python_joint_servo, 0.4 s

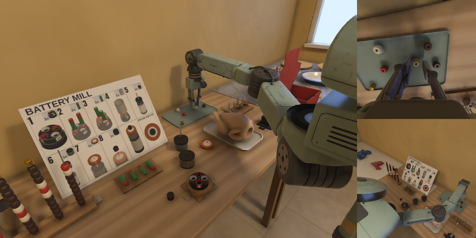R joints 50 97 -87 53 -86 97 -167, 842 -262 39, 0 0 -100, -16 -99 0, 28. Torso joints 579. Base. Camera 153 421 510, 67 -55 -50, -65 -75 -5
arm.servo_j([0.871, 1.690, -1.518, 0.931, -1.508, 1.685, -2.910])
arm.gripper.move(0.028)
torso.move(0.579)
base.move(0.000, 0.000, 0.000)

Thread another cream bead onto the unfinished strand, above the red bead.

arm.servo_j([0.875, 1.673, -1.526, 0.943, -1.515, 1.667, -2.904])
